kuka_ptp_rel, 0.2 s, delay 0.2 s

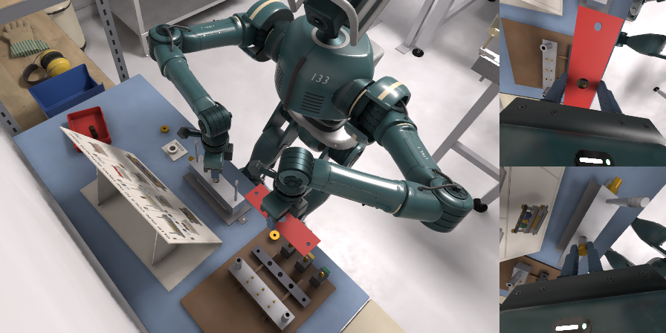R joints 98 16 -92 97 -83 89 -54, 420 -1 125, 1 0 -100, -71 -70 -1, 17. L joints 115 54 -97 108 -72 99 -35, 418 241 214, 0 1 -100, -100 -1 0, 55. Torso joints 367. Base. Camera 759 438 984, -41 -38 -83, -74 67 6

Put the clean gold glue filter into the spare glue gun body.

R: PTP_REL {A1 -0.40, A2 0.00, A3 -0.33, A4 0.08, A5 -0.44, A6 -0.39, A7 0.05}
R: GRIP(11.7)
L: GRIP(48.8)
